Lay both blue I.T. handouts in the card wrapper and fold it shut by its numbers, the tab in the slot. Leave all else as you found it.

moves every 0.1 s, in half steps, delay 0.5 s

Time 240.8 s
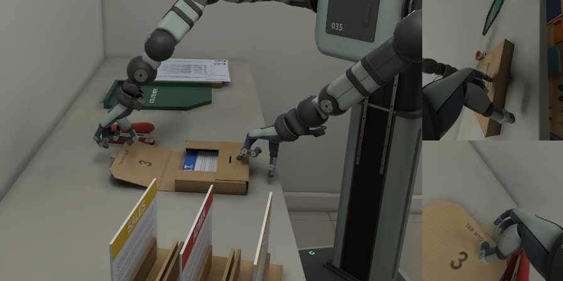C523 R449631553521598500402521507030t513510591i513569591m505537563r492534555e502539593 L532634541472596491575516436057t513510603i513417605m505463563r492467555e596544486

R511506500501500527500
R511504500501500518500i500498499
R511504500501498510500t500497500
R514504500501498504500t500496500
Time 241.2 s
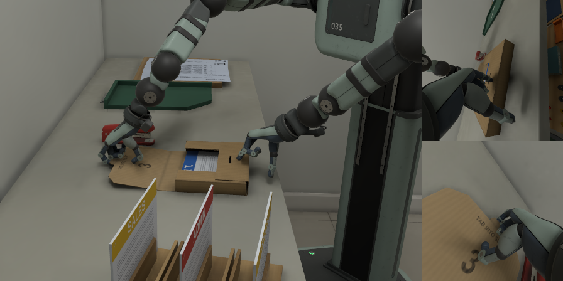C523 R452643553513599500401513507030t513510591i513569591m505537563r492534555e503545591 L532634541472596491575516436057t513510603i513417605m505463563r492467555e596544486

R517504500t500494500i500497499
R518506499
R517508500500500494500t500494500
R516510501499500487500t500494500
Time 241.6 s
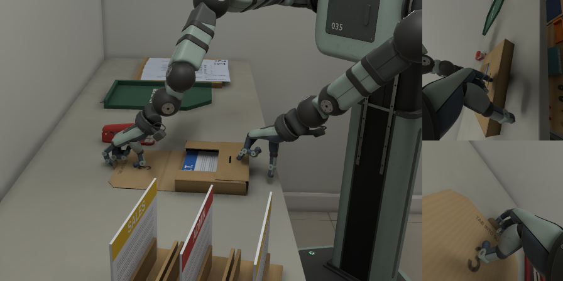C523 R453644553496600501400496507028t513513590i513570592m505537563r492534555e505546588 L532634541472596491575516436057t513510603i513417605m505463563r492467555e596544486

R514510500500500483500t501494500i501496499
R513510501500500486500i500495500
Ri500495500
Ri500497501
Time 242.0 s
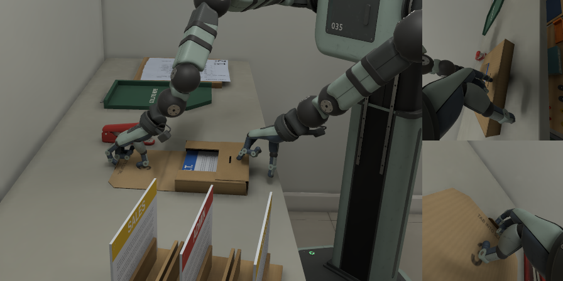C523 R455644553493600502400493506029t512512591i513570591m505537563r492534555e505545588 L532634541472596491575516436057t513510603i513417605m505463563r492467555e596544486

Rt500504500m500500499
Rt500508499i500495500m500500497r500500498
Rt500510499i501492500
Rm500500497r500500497
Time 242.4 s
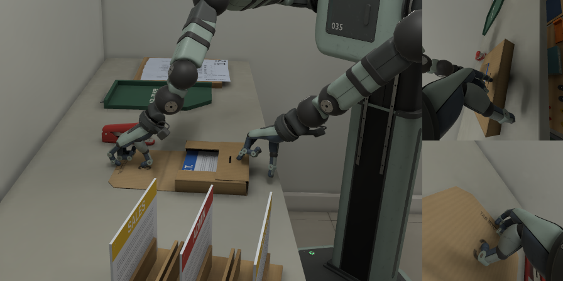C523 R456644552502600501400502507033t512508591i513570590m505537563r492534555e504544589 L532634541472596491575516436057t513510603i513417605m505463563r492467555e596544486

Rt500496500i500500502m500500502r500500502
R506480506501500496500i499503502r500500502
R503442514t500495500e484452527
R489428540500500494500i500502501
R480442571499500493500i500501500
